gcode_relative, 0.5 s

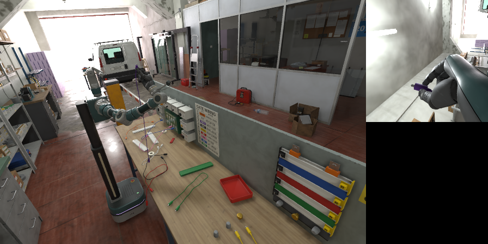R 296 -586 1607, -62 13 78, 38 91 15, 1, tips 16 36 124, 16 59 125, 7 45 63, -10 43 56, -22 42 51. Base. Camera 1 -1700 1763, 40 81 -44, 86 -49 -11

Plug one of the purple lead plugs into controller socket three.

G91 G1 X-23.3 Y-15.2 Z29.8 A1.6 B-11.9 C25.2 S0.0
